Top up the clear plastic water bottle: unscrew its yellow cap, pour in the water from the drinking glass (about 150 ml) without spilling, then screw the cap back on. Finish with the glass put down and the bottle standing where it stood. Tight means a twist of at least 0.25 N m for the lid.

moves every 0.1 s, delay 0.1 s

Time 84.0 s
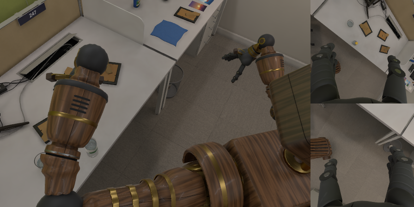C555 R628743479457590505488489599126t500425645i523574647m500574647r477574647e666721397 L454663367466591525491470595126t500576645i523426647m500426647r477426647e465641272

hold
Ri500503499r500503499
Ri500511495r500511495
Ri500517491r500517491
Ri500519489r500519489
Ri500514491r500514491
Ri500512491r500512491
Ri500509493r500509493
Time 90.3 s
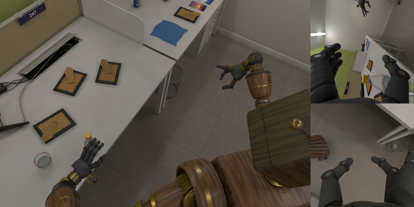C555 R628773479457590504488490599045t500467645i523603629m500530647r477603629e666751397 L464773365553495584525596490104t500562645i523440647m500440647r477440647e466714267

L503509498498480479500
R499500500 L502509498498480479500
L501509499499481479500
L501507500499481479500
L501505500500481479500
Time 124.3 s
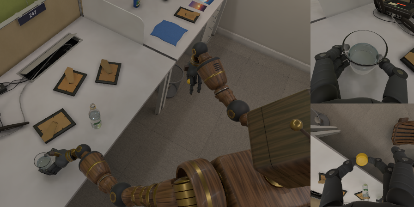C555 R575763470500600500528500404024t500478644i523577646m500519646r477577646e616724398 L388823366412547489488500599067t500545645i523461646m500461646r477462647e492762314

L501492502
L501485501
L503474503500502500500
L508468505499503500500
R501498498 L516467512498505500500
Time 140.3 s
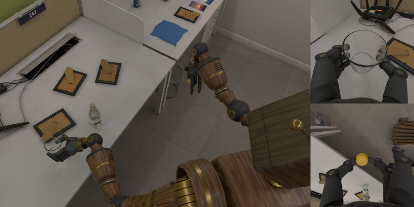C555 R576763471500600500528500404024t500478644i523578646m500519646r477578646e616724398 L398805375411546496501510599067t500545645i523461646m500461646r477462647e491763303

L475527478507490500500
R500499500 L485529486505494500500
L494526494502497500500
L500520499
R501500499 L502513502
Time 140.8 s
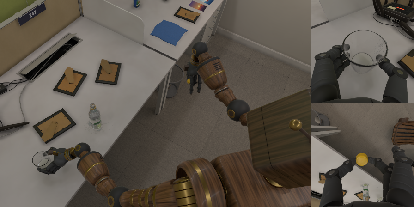C555 R575763471500600500528500404024t500478644i523578646m500519646r477578646e616724398 L387819366412547488487501599067t500545645i523461646m500461646r477462647e491762312

R502500499 L502507502
L501502501
R501499500
hold
hold
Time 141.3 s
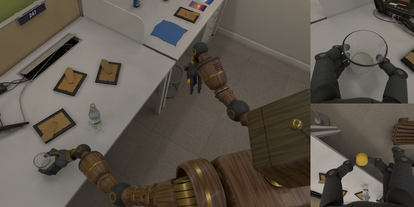C555 R576763471500600500528500404024t500478644i523578646m500519646r477578646e616724398 L388823366412547489488501599067t500545645i523461646m500461646r477462647e492762314

L501500500t500477496i500514498m500514498r500513498
Lt500493500i500504500m500504500r500504500
L501500499t500501500i500499500m500499500r500499500
R500499499 L500500499t500502500i500497500m500497500r500497500
R501500500 L500500501t500502500i500496500m500496500r500496500
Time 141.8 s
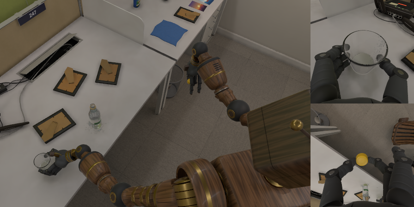C555 R575763470500600500528500404024t500478644i523578646m500519646r477578646e616724398 L388823366412547489488501599070t500548645i523460647m500460647r477461647e492762314

L500500502500500500500t500503500i500495500m500494500r500494500
Lt500512500i500486500m500487500r500485500
Lt500514500i500479499m500483500r500481500
Li500483500
Lt500507500i500492500
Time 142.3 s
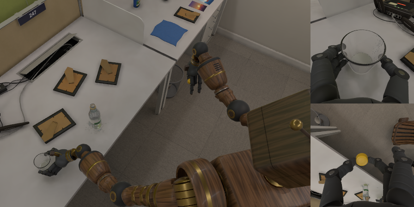C555 R576763471500600500528500404024t500478644i523578646m500519646r477578646e616725398 L388823367412547489488501599096t500558645i523443647m500445647r477445647e492762314

Li500499500
R499499499
R499499499 L500499497m500499500
hold
R500499499 L500499499
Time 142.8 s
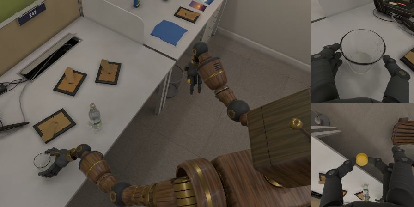C555 R576763471500600500528500404024t500478644i523578646m500519646r477578646e616724398 L388823367412547489488501599105t500562645i523439647m500440647r477440647e492762314

R499500500
L501499500
L506494500
L512486501
L521477502
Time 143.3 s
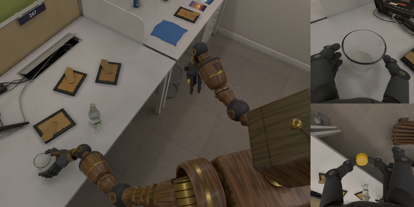C555 R575763471500600500528500404024t500478644i523578646m500519646r477578646e616724398 L390821367412547489488501599106t500563645i523439647m500439647r477440647e492763310

L529472505
L535473512500503502500
L538478520501507503500
L539488527501511505500
L539497533501514506500
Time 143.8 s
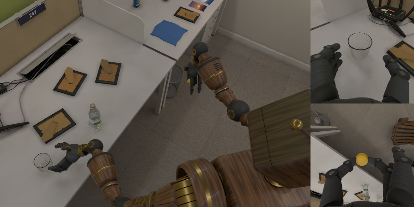C555 R576763471500600500528500404024t500478644i523578646m500519646r477578646e616725398 L407808373411545496495499600106t500563645i523439647m500439647r477439647e497768298

L539503536502515507500
L538504537502516507500
L537504537502517507500
R500499500 L537504537502517508500
L538505536502516508500
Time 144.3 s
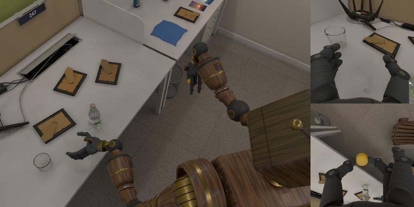C555 R576763471500600500528500404024t500478644i523578646m500519646r477578646e616725398 L429809393409533524524497597106t500563645i523439647m500439647r477439647e512777299

L538505536503516507500
L537504537503517507500
L536504536502517507500
L533504533502515506500
L529503529502514505500
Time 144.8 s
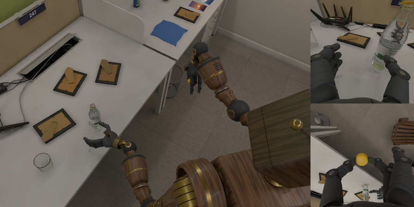C555 R576763471500600500528500404024t500478644i523578646m500519646r477578646e616724398 L450812413417519552552498585106t500563645i523439647m500439647r477439647e526781304

L522502520501510504500
L514501513501507503500
R500499500 L506500507
R501500501 L502500504
hold
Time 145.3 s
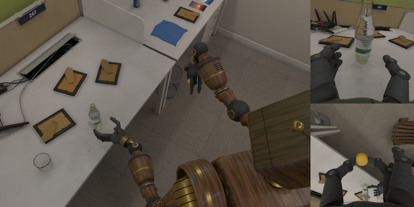C555 R575763470500600500528500404024t500478644i523578646m500519646r477578646e616724398 L458813420423514562563500578106t500563645i523439647m500439647r477439647e529782306

R501500500
hold
hold
hold
L498500498
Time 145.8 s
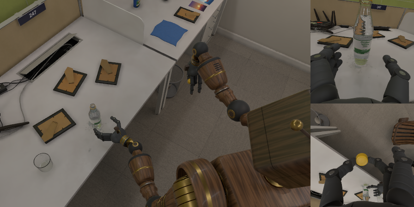C555 R576763471500600500528500404024t500478644i523578646m500519646r477578646e616725398 L459813421423514563563500577106t500563645i523439647m500439647r477439647e529782306

R499500499
R499499499
L501499500
L501499500t500499500i500501500m500501500
L498499502t500494500i500505500m500505500r500504500
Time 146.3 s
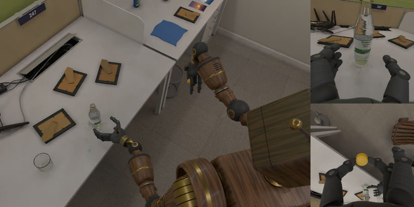C555 R576763471500600500528500404024t500478644i523578646m500519646r477578646e616724398 L459813421423514563563500577106t500563645i523439647m500439647r477439647e529782306

R499500500 L492501506
L484503512i500505500m500505500r500504500
L478504516i500505500m500505500r500504500
L477502517i500505500r500504500
L480502516t500498500m500503500r500504500
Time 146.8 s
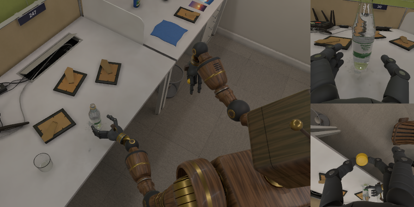C555 R575763471500600500528500404024t500478644i523578646m500519646r477578646e616724398 L451814427423514563563500578094t500558645i523445647m500446647r477444647e524779315

L485502513t500497500
L489501509t500500501r500500499
L494500505t500495501i500503500m500504500r500503500
L498499502500501500500t500498500i500501500m500501500r500501500
Lt500495500i500502500m500503500r500503500
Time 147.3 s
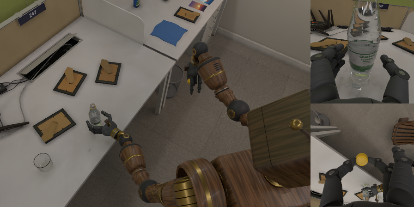C555 R575763471500600500528500404024t500478644i523578646m500519646r477578646e616725398 L445815433423514563563500577088t500555646i523449647m500449647r477448646e521776322

Lt500499499i500499500m500499500r500499500
Lr500499500
Lr500499500
Li500499500
L501500501m500499500
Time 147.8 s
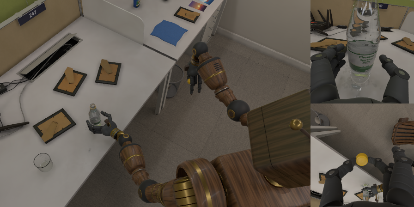C555 R576763471500600500528500404024t500478644i523578646m500519646r477578646e616725398 L445815433424514563564500577087t500553645i523449647m500449647r477448647e521776321

R500498499
L501499500
R501500501 L501500501
R501501501 L500500502
Lt500495500i500505500m500505500r500505500
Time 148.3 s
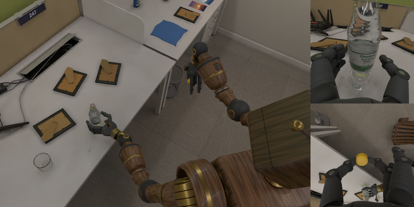C555 R575763471500600500528500404024t500478644i523578646m500519646r477578646e616724398 L445815433424514563564500577087t500553645i523448647m500448647r477448647e521776322

Lt500488500i500512500m500512500r500512500
Li500512500m500512500r500512500
Lt500491500i500512500m500512500r500512500
Lt500494500i500512500m500512500r500512500
Lt500496500i500499500m500499500r500499500
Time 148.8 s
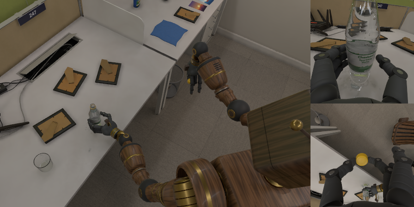C555 R576763471500600500528500404024t500478644i523578646m500519646r477578646e616724398 L445815433424514563564500577064t500543645i523461647m500461647r477461647e521776322

Lt500493500r500497500
R500499498 Lt500495500i500503500m500503500r500503500
Lt500484497i500512498m500512498r500512498
R499500499 L500500499t500474493i500519497m500519497r500518497
R498500500 L499500499t500471492i500517497m500517497r500517497
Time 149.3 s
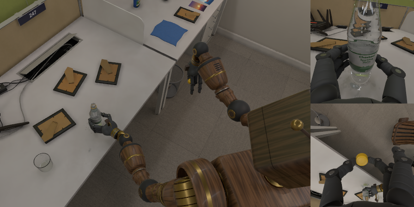C555 R576763471500600500528500404024t500478644i523578646m500519646r477578646e616725398 L445815433424514563564500577056t500538645i523464646m500464646r477464646e521776322

Lt500469491i500518497m500518497r500518497
hold
hold
L500491500
L502483500
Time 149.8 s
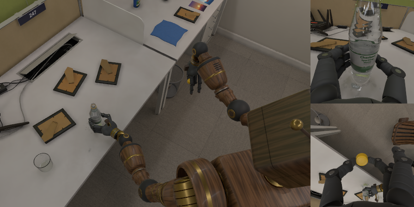C555 R575763471500600500528500404024t500478644i523578646m500519646r477578646e616724398 L445815433424514563564500577053t500537644i523467646m500467646r477467646e521777321

L512474504500504500500
L526473508500509500500
L538480511501514500500
L546492513501517500500
L549499514500519501500
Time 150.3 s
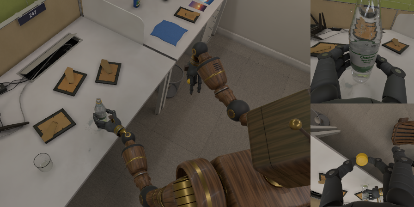C555 R576763471500600500528500404024t500478644i523578646m500519646r477578646e616724398 L458805436434514574575500566053t500537644i523466646m500466646r477467646e525780313

L550499516501519501500
L548495519502519501500
L547492522503519501500
L546493521504518501500
L546496518503518501500
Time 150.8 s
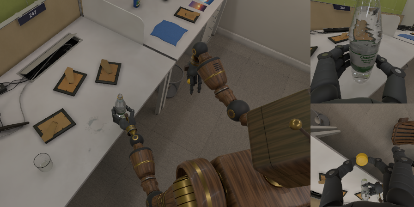C555 R576763471500600500528500404024t500478644i523578646m500519646r477578646e616724398 L485803446463511592593500537053t500537644i523466646m500466646r477467646e532782312

L545498515501518500500
L545500513499517500500
L546503511497517500500
L549506507496518499500
R501498498 L551505508497519499500
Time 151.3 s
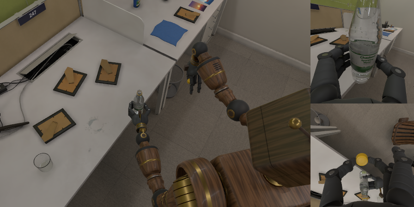C555 R575763471500600500528500404024t500478644i523578646m500519646r477578646e616725398 L510804452493512599600501507053t500537644i523466646m500466646r477467646e538782313

L550502513498519499500
L550500518500519499500
R501500501 L550500519500519500500
L550499518500519500500
L550498516500520500500
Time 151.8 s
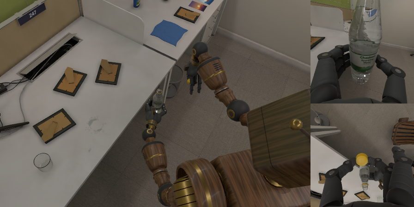C555 R576763471500600500528500404024t500478644i523578646m500519646r477578646e616724398 L538806459527514595596501472053t500537644i523466646m500467646r477467646e544780324

L550499515500520500500
L549499516499519499500
L547500516499518499500
L545499516500517500500
L537499513500514500500
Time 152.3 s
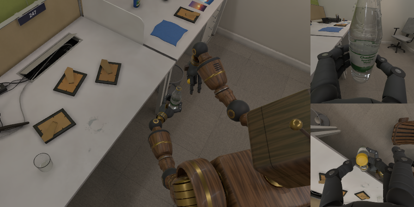C555 R575763471500600500528500404024t500478644i523578646m500519646r477578646e616725398 L565806467558513580581500441053t500537644i523466646m500467646r477467646e547773341

L526498509499510500500
R500499499 L515498504499506500500
hold
L501499499
hold
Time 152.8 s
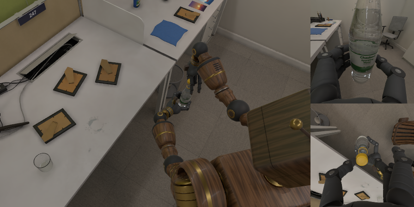C555 R575763471500600500528500404024t500478644i523578646m500519646r477578646e616724398 L575806470568514572573500431053t500537644i523466646m500467646r477467646e548769348

hold
hold
hold
L500498500
L499498500
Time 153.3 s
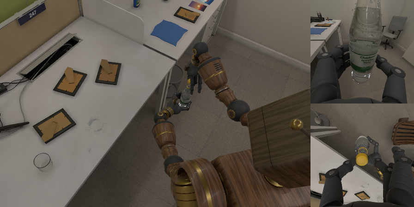C555 R576763471500600500528500404024t500478644i523578646m500519646r477578646e616724398 L576806470568514572573500431053t500537644i523466646m500467646r477467646e548769348

hold
R501500499
R502501498
R503504497
R503508498
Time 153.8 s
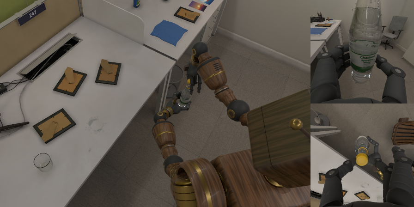C555 R576764471500600500528500404024t500478644i523578646m500519646r477578646e616726397 L576806470568514572573500432053t500537644i523466646m500467646r477467646e548769348

R502510498
R501510499
R500508499
R500507499
R500506499
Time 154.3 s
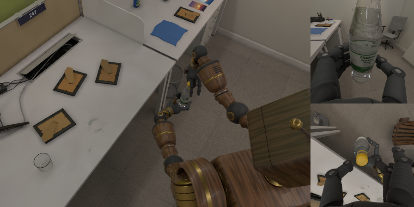C555 R576769470500600500528500404024t500478644i523578646m500519646r477578646e616728397 L576806470568514572573500431053t500537644i523466646m500467646r477467646e548769348

R501505499
R501503499
R500501499
R500501499500504500500
R500500499500511500500
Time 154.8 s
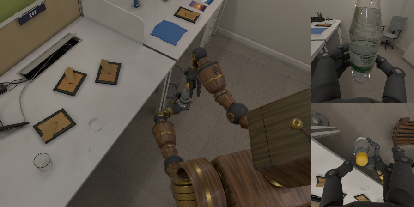C555 R576771470500600499528499404024t500478644i523578646m500519646r477578646e617729396 L576806470568514572573500431053t500537644i523466646m500466646r477467646e548769348

R500500500501521500500
R500500500501530500500
R500500499500538500500
R500500499500546500500
R501500500500550500500
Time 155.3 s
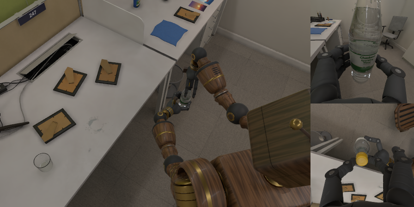C555 R576771470500600499475499403024t500478644i523578646m500519646r477578646e617728396 L576806470568514572573500431053t500537644i523466646m500466646r477466646e548769348

R501501500501551500500
R501500500501551500500
R500500499500551500500
R501500498500551500500
R501499498500552500500
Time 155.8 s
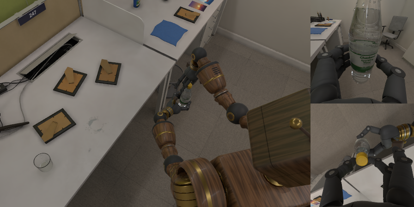C555 R576771471500600500406500465024t500478644i523578646m500519646r477578646e617729396 L575806470568514572573500432053t500537644i523466646m500466646r477466646e548769348

R502500500500552500500
R502501501500551500500
R502501500500551500500 L500499500
R501500499500551500500
R501499498500551500500
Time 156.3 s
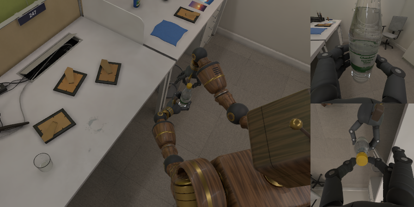C555 R577772471499600500418500557024t500478644i523578646m500519646r477578646e617729396 L576806470568514572573500431053t500537644i523466646m500466646r477466647e548769348

R500499498500551500500
R500500498500551500500 L499498499
R500500498500551500500
R500500498500551500500
R500500498500551500500
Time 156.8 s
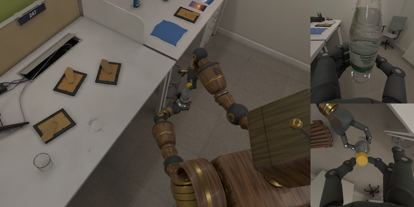C555 R577772471500600500500500600024t500478644i523578646m500519646r477578646e617730396 L576806470568514572573500431053t500537644i523467646m500466646r477466646e548769348

R500500498500550500500
R500499499500547500500
R500499499500542500500
R500500499500537500500
R500500499500531500500
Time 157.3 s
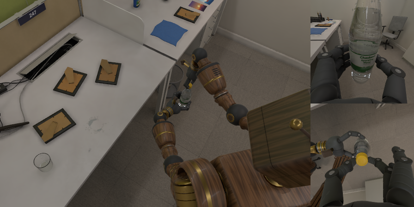C555 R577772470500600501576499565024t500478644i523578646m500519646r477578646e617730396 L575806470568514572573500431053t500537644i523466646m500466646r477466646e548769348

R500499499500526500500
R499499499500523501500
R500500499500521501500
R500500499500518500500
R500499499500516500500
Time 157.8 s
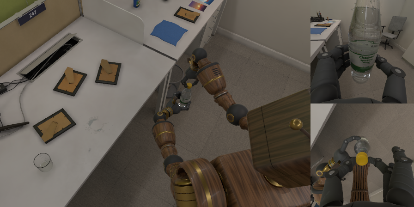C555 R577772470500600500597500525023t500478644i523578646m500519646r477578646e617730396 L575806470568514572572500431053t500537644i523466647m500466647r477466647e548769348

R500499499500514500500
R500500499500513500500
R500499499500512500500
R500499499500511500500
R500500499500509500500
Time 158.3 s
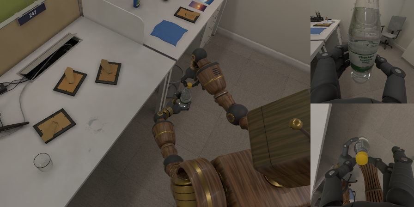C555 R577772470501600500600499502023t500478644i523578646m500519646r477578646e617729396 L576806470569514571572500430053t500536644i523465647m500466647r477466647e547768348

R499500499 L500499500
hold
hold
L500498499
hold
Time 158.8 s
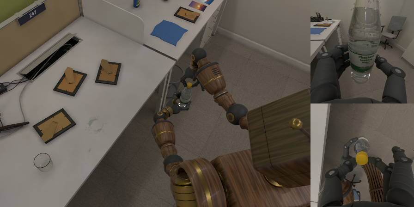C555 R576772470501600500600499497023t500478644i523578646m500519646r477578646e616729396 L576806470569514571572500431053t500536644i523465647m500466647r477466647e547768349

L501499500
hold
hold
Rt500514495m500477490 L500498499501498500500
Rt500499500m500499500
